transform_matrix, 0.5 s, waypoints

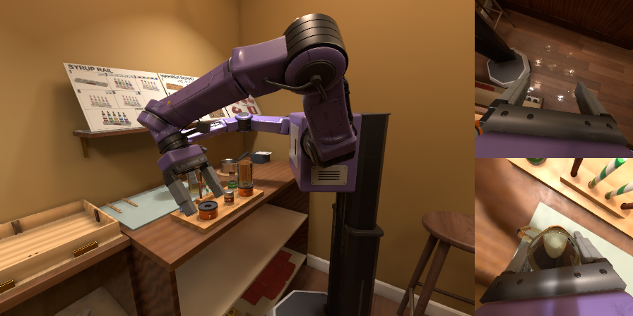R 588 -161 89, -21 -4 -98, -16 99 0, 76. L 371 403 235, -51 22 -83, 40 92 0, 88. Base. Camera 241 820 428, 13 -96 -23, -99 -12 -4
right matrix: -0.965 -0.163 -0.207 0.588 -0.159 0.987 -0.037 -0.161 0.210 -0.003 -0.978 0.089; gripper: 0.076
left matrix: -0.763 0.403 -0.506 0.371 0.337 0.915 0.221 0.403 0.552 -0.002 -0.834 0.235; gripper: 0.088
base: 0.000 0.000 0.000

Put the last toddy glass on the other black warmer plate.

right matrix: -0.900 -0.390 -0.194 0.589 -0.380 0.921 -0.084 -0.152 0.212 -0.001 -0.977 0.112; gripper: 0.063
base: 0.000 0.000 0.001
